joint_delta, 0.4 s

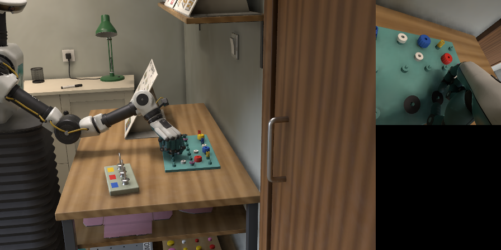R joints 52 3 68 -21 -82 37, 669 -320 16, 0 0 -100, 75 -66 0, 11, tips 18 28 106, 18 64 108, 7 44 72, -10 41 64, -21 39 58. Torso joints 238. Base. Camera 552 -1772 594, 12 95 -30, 99 -13 -3

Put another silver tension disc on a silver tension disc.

R484523595535434451489t500503498i501496498m500500496r500500496l500500497 B500500500
